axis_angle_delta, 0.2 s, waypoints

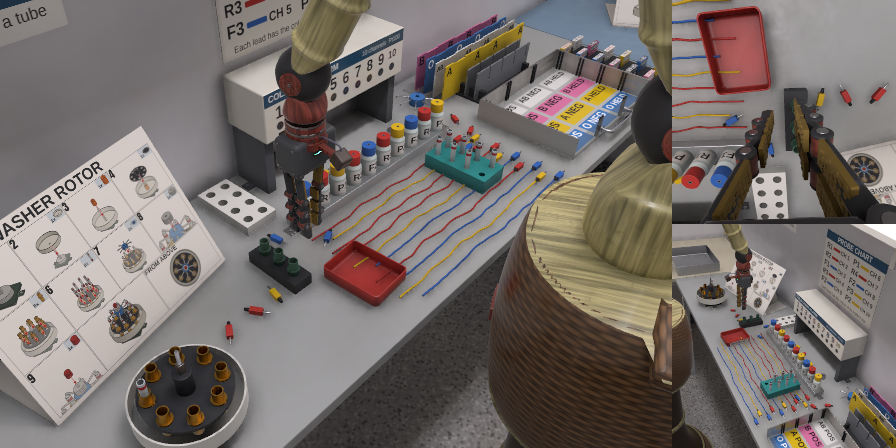R 540 -32 156, 0 1 -100, 35 94 1, 24. Base. Camera 175 729 871, 29 -70 -65, -93 -38 0

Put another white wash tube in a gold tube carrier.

position: -2.9 -6.6 0.1; rotation: -0.90 0.38 0.21 1.3
base: 0.0 -0.1 0.0
